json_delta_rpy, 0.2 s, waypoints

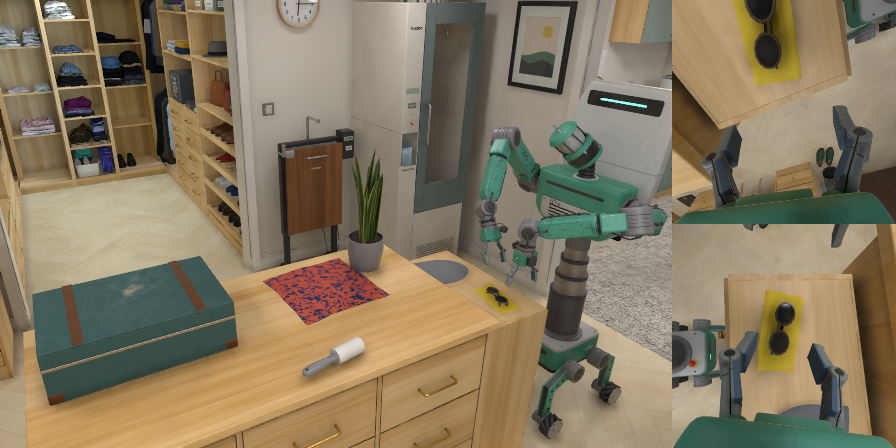R 525 0 486, 13 52 -85, 97 -25 0, 63. L 553 161 475, 0 0 -100, -98 18 0, 102. Base. Camera 2014 1304 1465, -46 -80 -40, -87 50 0

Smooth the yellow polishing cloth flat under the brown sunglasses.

{"done": true}
